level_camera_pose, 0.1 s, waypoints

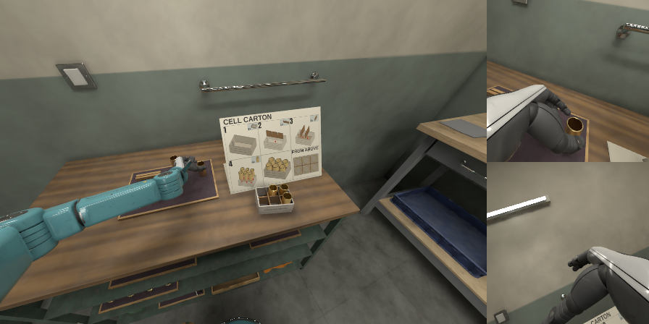R 47 -47 269, -84 26 47, 37 -34 86, 96, tips 15 -12 123, 21 106 124, 4 106 125. L -188 463 497, 52 58 62, 77 0 -64, 30, tips 15 -16 124, 16 -77 126, 6 -44 74. Base. Camera 544, 0 67 74, 100 0 0
R512488317416526547537466586096t500500500i500500500m500500500 L453616374552558562577500436030t500500500i500500500m500500500 B500500500

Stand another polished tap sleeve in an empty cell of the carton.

L454617375552558563577500436023t500495500i500504500
